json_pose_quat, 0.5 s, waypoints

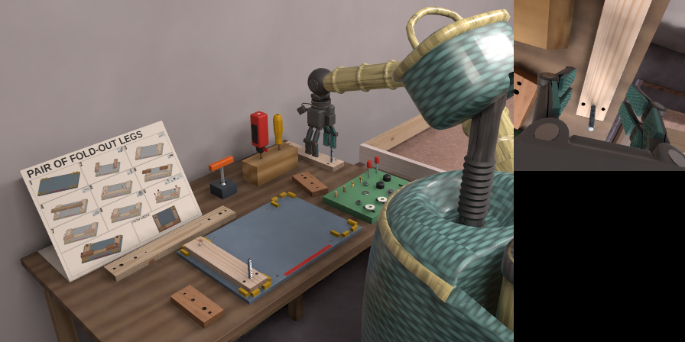R 951 -389 59, 0 1 -100, 20 -98 -1, 78. Camera -418 644 862, 77 -44 -46, -52 -85 -5
{"arm": {"position": [0.951, -0.389, 0.059], "rotation": [0.003, -0.995, -0.102, -0.001], "gripper": 0.078}}

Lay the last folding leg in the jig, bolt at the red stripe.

{"arm": {"position": [0.951, -0.391, 0.023], "rotation": [-0.003, -0.995, -0.102, -0.004]}}
